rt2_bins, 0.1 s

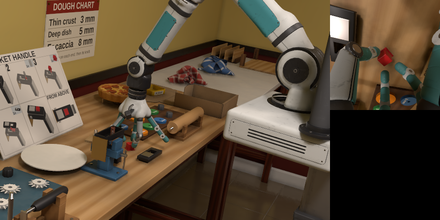R 559 21 32, 0 0 -100, 84 -54 0, 41, tips 0 -28 147, 112 -36 129, 16 23 147, -17 23 146, -111 -36 131. Base. Camera -301 1357 640, 47 -83 -29, -84 -52 14

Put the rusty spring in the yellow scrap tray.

0 127 133 144 128 128 118 206 128 129 128 128 128 128 126 126 128 130 126 128 128 128 128 128 128 128
